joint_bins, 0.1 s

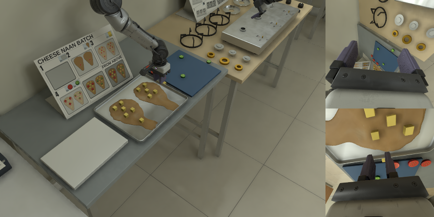R joints 44 54 -114 101 35 -44 -38, 260 -316 76, 0 0 -100, -89 -45 0, 25. L joints 11 64 -55 129 87 -84 -12, 156 247 292, -64 -31 -71, 64 30 -71, 94. Torso joints 686. Base. Camera 1310 -779 1065, -63 29 -72, 41 91 1

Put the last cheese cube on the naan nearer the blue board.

125 124 128 133 122 121 136 67 128 128 128 128 128 128 128 255 128 128 128 128
